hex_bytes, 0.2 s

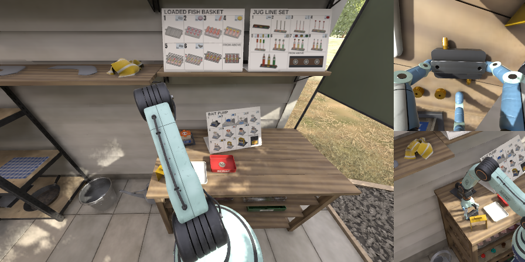R -169 703 589, 0 100 0, -97 0 25, 92, tips 0 -59 146, 46 29 147, -41 24 146. Base. Head -90 38. Camera 718, 0 61 79, 100 0 0

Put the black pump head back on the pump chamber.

80B7FE7FF8017FC7E494A80086B7F27A77BD7F28687CD7E5800800800800800
